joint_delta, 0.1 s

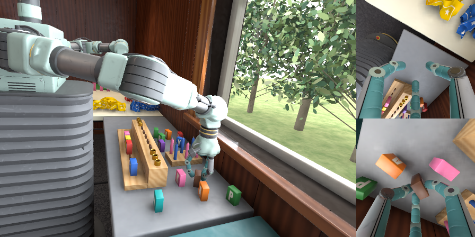R joints 87 44 -108 73 -110 83 93, 570 -344 41, 0 0 -100, -3 100 0, 23, tips 0 -14 147, 26 15 148, -13 8 147. L joints 103 78 -96 122 -123 116 63, 365 398 203, 0 0 -100, 54 84 0, 49, tips 0 33 146, 28 -17 147, -28 -17 147. Torso joints 331. Base. Camera 230 -884 427, 37 88 -29, 93 -36 11

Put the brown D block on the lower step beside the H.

R500500500500500500500495t500500501i495497499m501499500 L500500500500500500500501t500500500i500500500m500500500 B500500500
